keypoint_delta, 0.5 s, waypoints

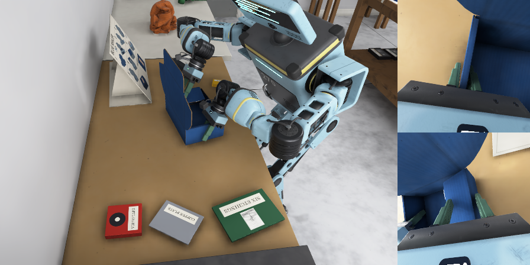R -46 758 1125, -42 81 -42, -37 27 89, 52. L 47 816 914, -41 87 -26, -37 10 92, 16. Base. Camera 841, 2 66 75, 100 -3 0

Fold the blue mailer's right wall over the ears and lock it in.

R504527483474528570491491529 L500512502498497492495497500 B500500500
